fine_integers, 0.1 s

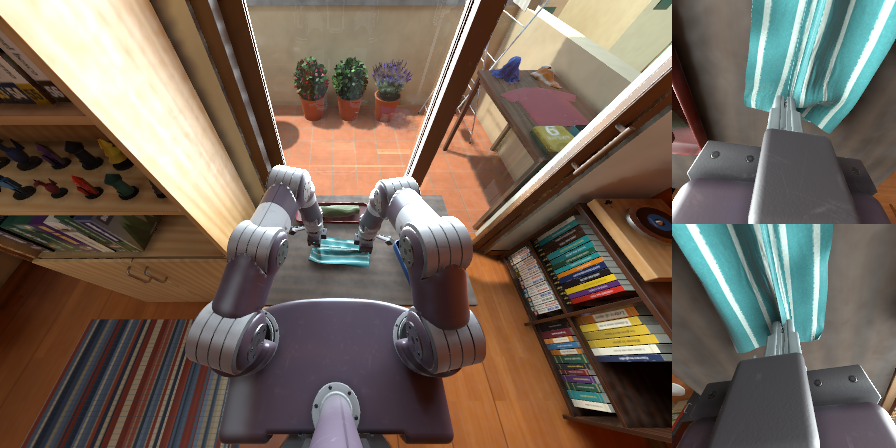R 434 -118 20, 0 0 -100, 100 -8 0, 3. L 465 82 22, 1 -1 -100, -100 9 -1, 2. Base. Head 0 57. Camera 13 0 895, 54 0 -84, 0 -100 0
43392,-11766,2000,-23103,-21273,-19,264,46460,8175,2210,-21208,23144,-230,195,0,0,0,4,10015

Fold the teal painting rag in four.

43577,-11973,1914,-23097,-21268,-8,1764,46745,8358,2123,-21176,23103,-145,1795,0,-6,2,-18,10011
